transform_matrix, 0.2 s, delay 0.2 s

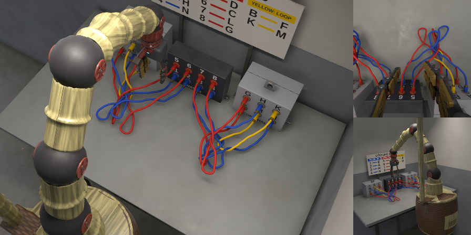R 593 87 263, 1 0 -100, -4 100 0, 60. Base. Camera -112 -385 1450, 44 23 -87, 50 -86 2
matrix: -0.999 -0.040 0.008 0.593 -0.040 0.999 -0.002 0.087 -0.008 -0.002 -1.000 0.263; gripper: 0.060
base: 0.000 0.000 0.000

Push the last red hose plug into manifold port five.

matrix: -0.999 -0.040 -0.006 0.562 -0.040 0.999 -0.003 0.086 0.006 -0.003 -1.000 0.280
